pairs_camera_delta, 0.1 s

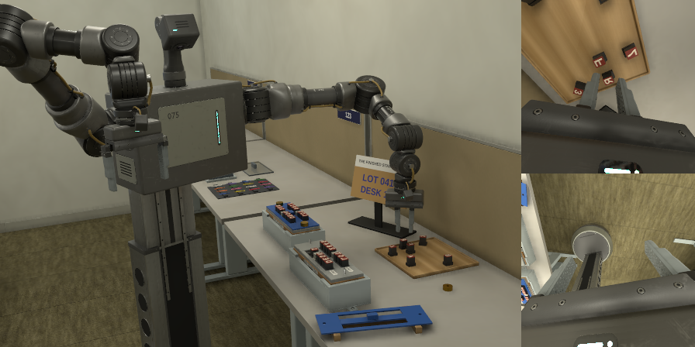R -257 12 1272, 6 96 26, -79 21 -58, 110. L 446 169 1859, 6 96 26, -94 -3 33, 27. Base. Camera 750, -6 -96 -26

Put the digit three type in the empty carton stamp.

R: position x=+0 y=+1 z=+0 | L: position x=+46 y=+1 z=+27 rotation rx=+0.3 ry=+4.8 rz=+1.0 grip=-1 | base forward=+0 left=+0 turn_left=+0.0
